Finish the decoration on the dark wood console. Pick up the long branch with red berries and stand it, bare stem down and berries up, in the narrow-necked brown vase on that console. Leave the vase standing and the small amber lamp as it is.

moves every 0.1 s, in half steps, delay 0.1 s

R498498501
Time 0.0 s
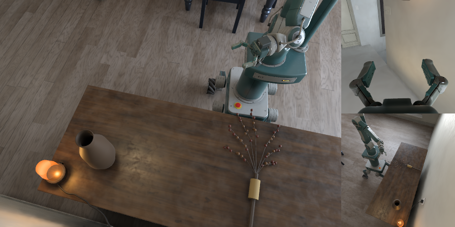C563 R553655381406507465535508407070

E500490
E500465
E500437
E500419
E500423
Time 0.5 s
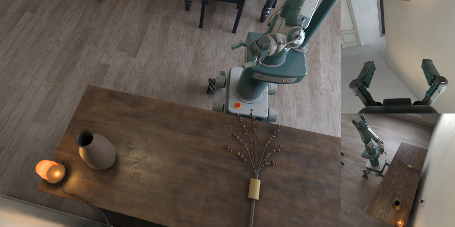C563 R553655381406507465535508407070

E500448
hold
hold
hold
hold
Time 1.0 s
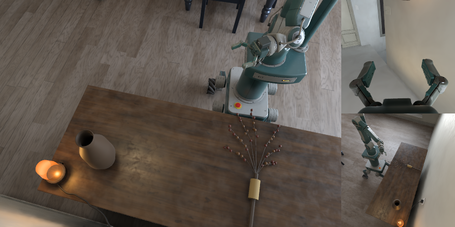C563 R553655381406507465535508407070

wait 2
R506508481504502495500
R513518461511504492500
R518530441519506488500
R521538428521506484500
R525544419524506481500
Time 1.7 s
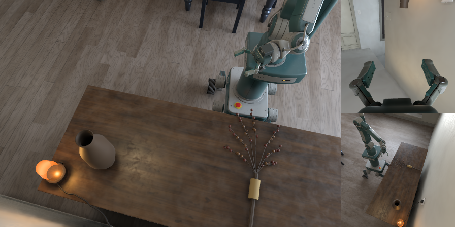C563 R555659374406514469533514407070

R527548414525504478500
R529550410525500475500
R528550411527498474500
R527550414524494474500
R527550414524492472500
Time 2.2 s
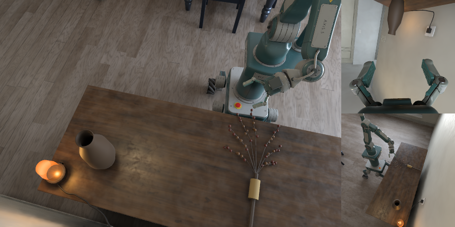C563 R562673350411540478535529411070

R527548418522490473500
R527550418519486472500
R526548421517484473500
R523546424515482472500
R523544429512478471500
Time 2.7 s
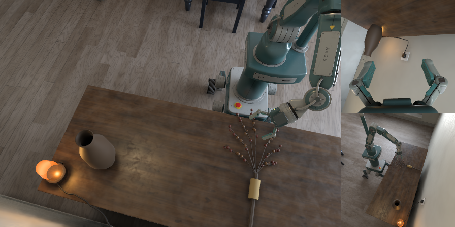C563 R570687327427565481551535422070

R521542432510476472500
R520542435508476473500
R519542438504474473500
R518538443502472474500
R516536449499472476500
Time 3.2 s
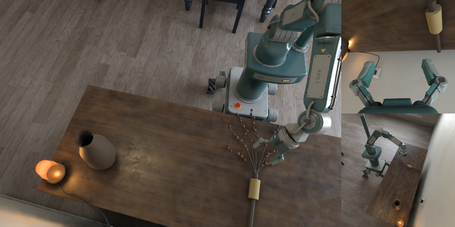C563 R576700308451584475574525438070

R514532454497472477500
R512526462494474480500
R507522471492478484500
R507516478493482488500
R503510485495486491500
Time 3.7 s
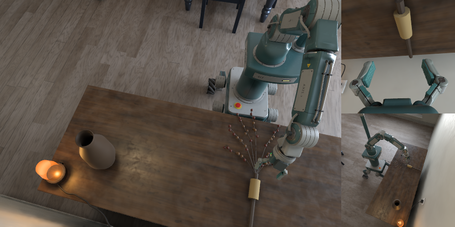C563 R580710295475590464590508458070

R502506490494490494500
R501502497
hold
hold
hold
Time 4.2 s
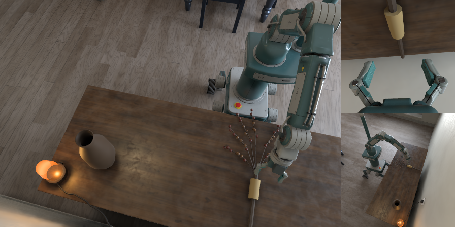C563 R581712292483590459594502465070

hold
hold
R500494504
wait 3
R495516503500498500500
R492538502500496500500
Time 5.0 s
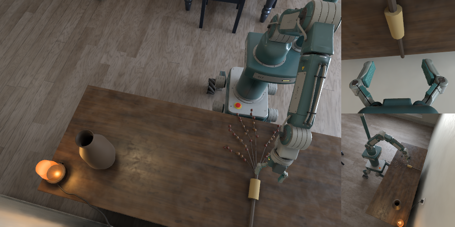C563 R581712293483590459593502465070

R490558503501496502500
R492570502501494502500
R494578501501494502500
R495578503502494504500
R497562504501494502500
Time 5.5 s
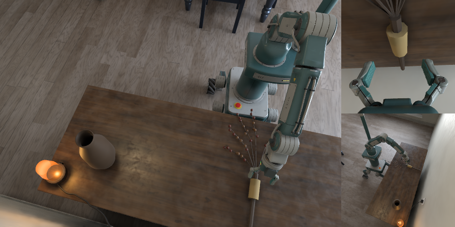C563 R579728293484590459595503469070

R499548503501496502500
R499530503
R501518502
R501506502
hold
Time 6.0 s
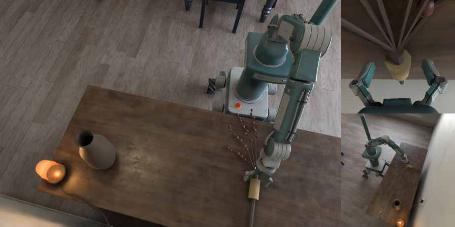C563 R579741293483590460596505472070

hold
R498496501
R498496501500500500463
hold
hold
hold
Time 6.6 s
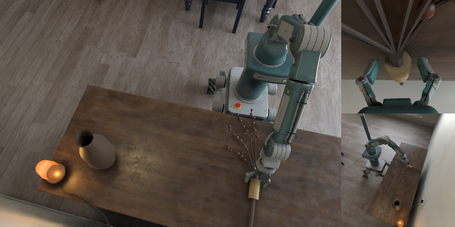C563 R579741293483590460596505472051

hold
hold
hold
R499500503500500500495
R499498503499500498500
R500488504498506496500
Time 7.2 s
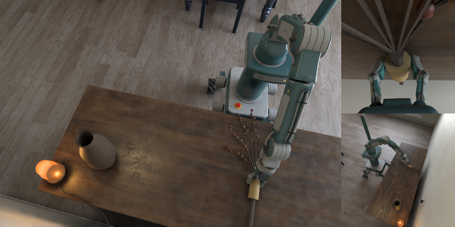C563 R579741293483590460596505472037

R498474505497512495500
R497458506498518492500
R495448507498522488500
R490442507498528483500
R489436508498534479500
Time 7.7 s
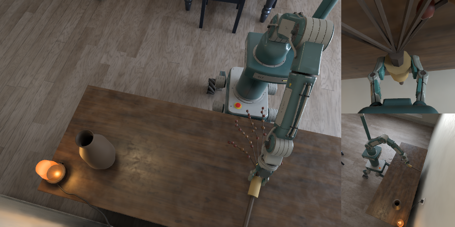C563 R578732294484590460591497458037

R487432509496538475500
R488432507495538473500
R488432507497538472500
R488432507497538472500
R487432505496536471500
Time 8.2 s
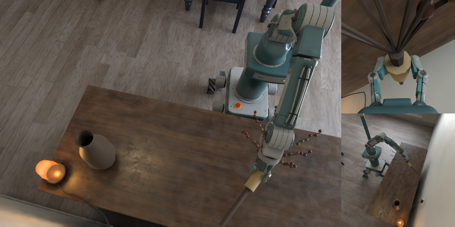C563 R575715296492592462566476429037

R486434503493536470500
R486432503493536470500
R488430502493536470500
R485430501492534468500
R485428501492534468500
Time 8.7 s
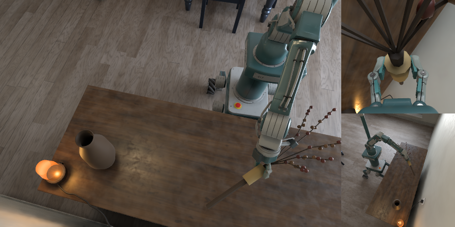C563 R572697296504590457529457414037

R483426502492532468500
R483424502491532466500
R480426501491532466500
R478424500491532466500
R476422501491532466500
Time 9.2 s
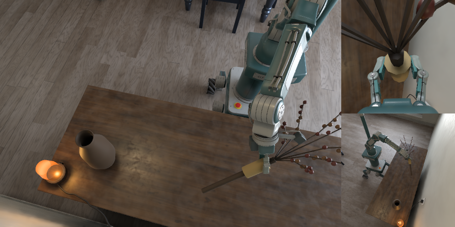C563 R567678296516583447488448415037

R474422502491532466500
R473422505491532466500
R472420506490532464500
R470418507490530464500
R468418508490528464500
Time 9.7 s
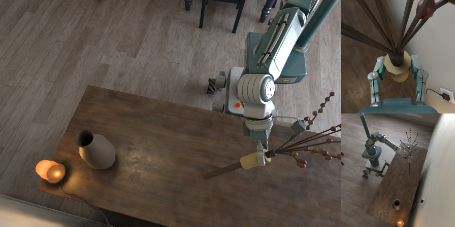C563 R560657296523572434447453430037

R464418510490528464500
R463418511492530463500
R462416513492530463500
R460418514492528463500
R461420516492526463500
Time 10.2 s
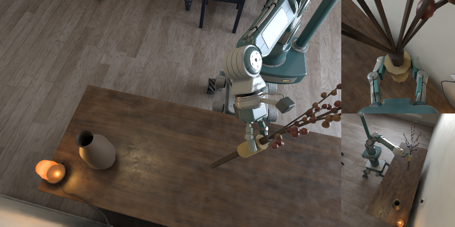C563 R550635299525558423417472452037

R465428514496524466500
R469438514497520472500
R475446513496516475500
R481456512497512481500
R486470507500508487500
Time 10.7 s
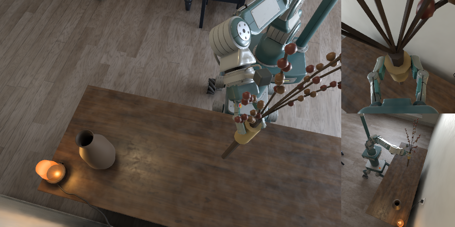C563 R541619302524548416405496470037

R494482506
hold
R501496502499500498500
R501496502
hold
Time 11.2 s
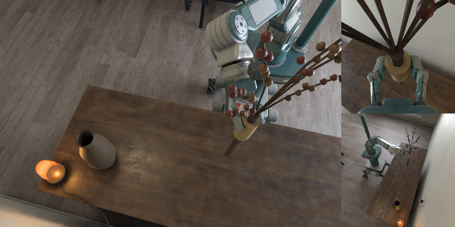C563 R539616303525547415404500472037

hold
hold
R504498503
hold
R503496501
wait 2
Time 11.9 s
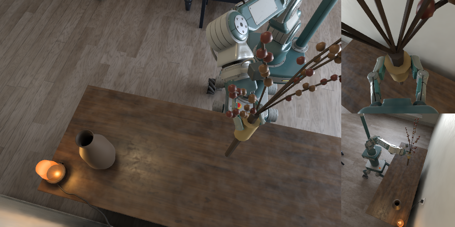C563 R539616302525547415404500472037

hold
B500498500
R502496504 B500492500
B501483500
B501473500
B501464500
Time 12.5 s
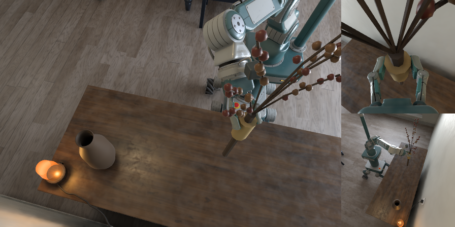C563 R536616303524547415404500472037

B501457500
B502450500
B502445500
B502440500
B502436500
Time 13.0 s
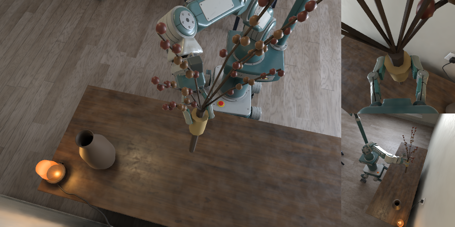C563 R509616307524547415404500472037

B502432499
B502431499
B502431500
B503430500
B503432500
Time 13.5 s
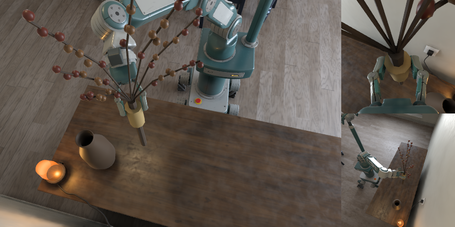C563 R472616312524547415404500473037

B502435500
B502439500
B502444500
B502450500
B501457499
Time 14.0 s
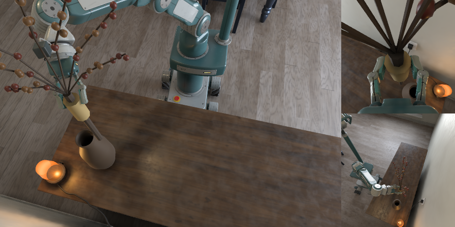C563 R438616317525547415404501473037

B501464499
B501473500
B501481500
B500490500
hold
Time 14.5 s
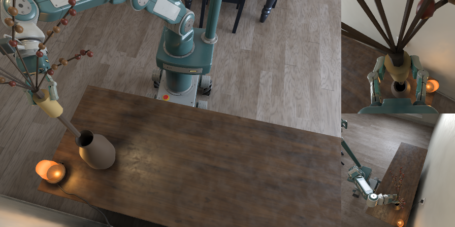C563 R423616319524547415404500473037

hold
hold
hold
hold
R501510511 B500500500
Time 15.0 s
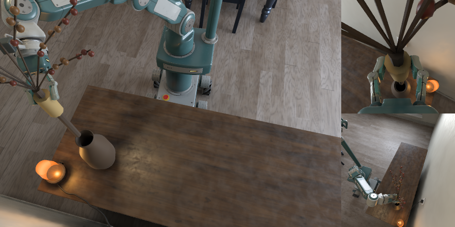C563 R424616319524547415404500473037

R505524513
R507538512502502499500
R504554507
R503566505
R502574504
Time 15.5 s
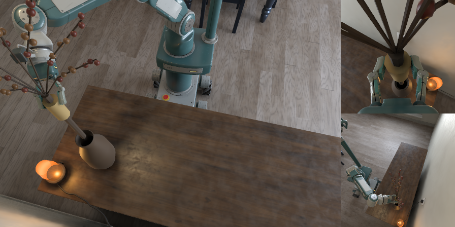C563 R424627321524547415404501473037

R502576504
R501576502
R501576502
R501576502
R502572504
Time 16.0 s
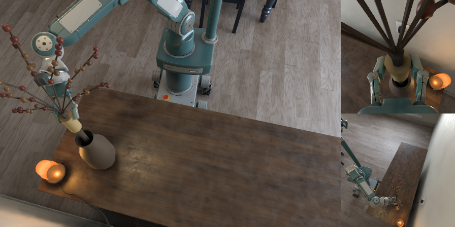C563 R424649321524547415404501473037

R502566504
R501556502
R501544502
R501530502
R501516502
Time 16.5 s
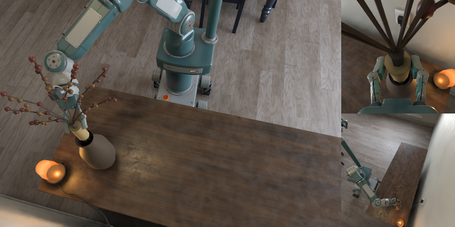C563 R424665321524547415404501473037

R501506502
hold
hold
R500504500
R501512497
R501522497
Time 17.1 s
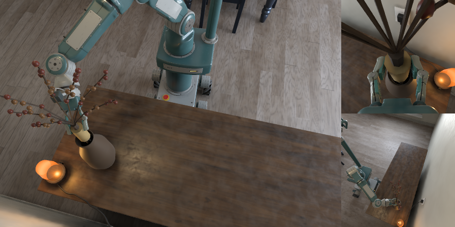C563 R424667321524547415404501473037

R502526499
R500530500
R501528502501500502500
R501526502
R501522502
